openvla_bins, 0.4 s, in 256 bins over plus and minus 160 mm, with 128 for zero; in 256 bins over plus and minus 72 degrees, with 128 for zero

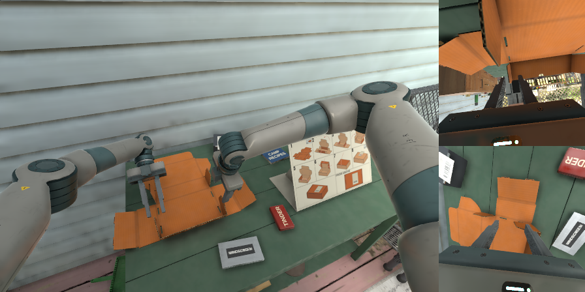R 7 160 694, -12 60 80, 36 77 -52, 73. L -217 225 645, 33 89 -33, 92 -23 31, 36. Base. Camera 651, 0 -80 -60

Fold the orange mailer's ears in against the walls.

124 126 138 128 128 128 148 100 81 174 183 114 147 72 128 128 128
